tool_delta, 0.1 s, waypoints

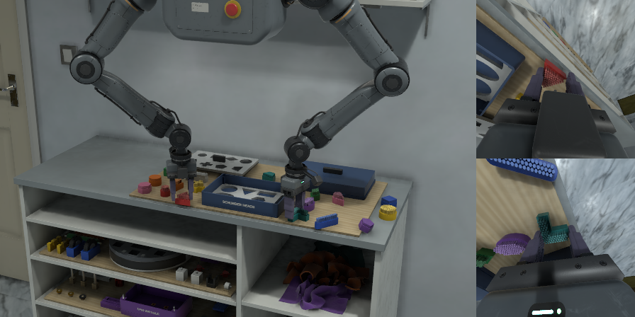R 183 893 1956, 0 100 0, -60 0 -80, 49. L -180 891 2072, 0 100 0, -98 0 -18, 47. Base. Camera 928, 0 34 94, 100 -1 0

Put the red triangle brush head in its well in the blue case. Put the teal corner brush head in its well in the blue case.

R500500500500500500491 L500500500500500500490 B500500500
